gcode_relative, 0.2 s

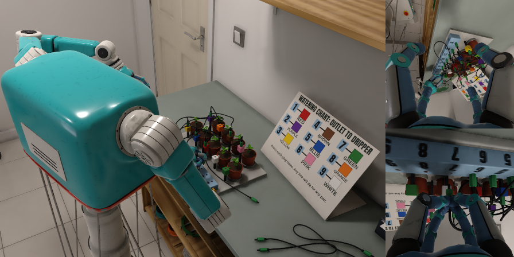R 389 -109 95, 78 -13 -61, 54 62 56, 2, tips 0 -6 119, 4 0 118, 0 9 121, -10 0 121. L 395 254 237, 22 -49 -84, 74 65 -18, 99, tips 0 56 123, 56 0 123, 0 -56 123, -56 0 124. Base. Camera -406 -787 1003, 60 54 -59, 67 -74 0

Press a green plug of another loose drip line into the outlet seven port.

T1 G91 G1 X-2.1 Y2.4 Z-1.3 A0.0 B0.0 C0.0 S0.0
T2 G91 G1 X0.0 Y0.0 Z0.0 A0.0 B0.0 C0.0 S99.5
